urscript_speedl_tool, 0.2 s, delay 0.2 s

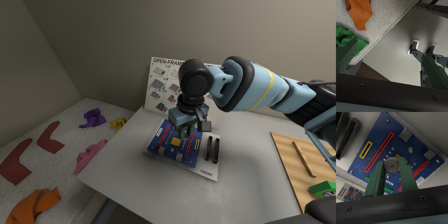R 61 320 244, 1 100 -1, -89 0 -46, 24. L -491 340 54, 0 100 -1, 99 0 17, 110. Base. Camera 442, 0 66 75, 100 0 0

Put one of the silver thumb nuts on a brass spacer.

speedl(in_tool([-0.121, 0.163, 0.032, 0.03, 0.02, -0.57]), a=5) # right
rq_move(214) # right
speedl(in_tool([0.000, 0.000, 0.000, 0.00, 0.00, 0.00]), a=5) # left
rq_move(0) # left
set_base([0.000, 0.000, 0.00])
